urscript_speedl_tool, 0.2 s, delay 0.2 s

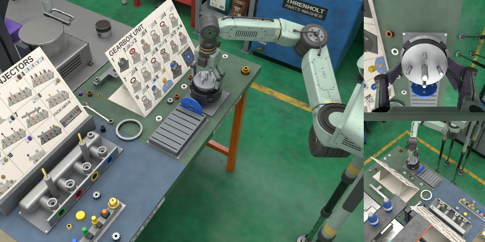R 83 1031 1080, 0 100 0, 85 0 -53, 99. Base. Camera 1143, -1 77 64, 100 1 0

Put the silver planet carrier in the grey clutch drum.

speedl(in_tool([0.000, 0.000, 0.002, 0.00, 0.00, 0.00]), a=5)
rq_move(24)
set_base([0.000, 0.000, 0.00])
